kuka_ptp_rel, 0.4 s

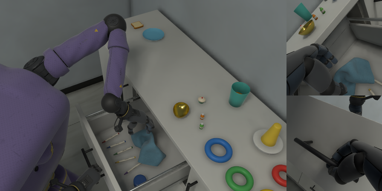R joints 51 24 -82 120 -164 37 -137, 359 100 73, -7 50 -86, 51 76 40, 0, tips 18 36 102, 26 43 106, 7 43 106. L joints -43 129 42 138 51 -78 124, 493 278 171, -2 -2 -100, -86 -52 2, 50, tips 17 -7 106, 26 -73 107, 7 -73 107. Torso joints 138. Camera 681 -285 1026, -20 65 -74, 96 29 -1

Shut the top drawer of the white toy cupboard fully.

R: PTP_REL {A1 0.12, A2 -0.02, A3 0.06, A4 0.25, A5 0.04, A6 0.28, A7 0.04}
L: PTP_REL {A1 14.96, A2 -4.64, A3 7.45, A4 -4.86, A5 29.12, A6 -0.95, A7 -19.88}
L: GRIP(50.3)
SET_torso({t1 -1.4})
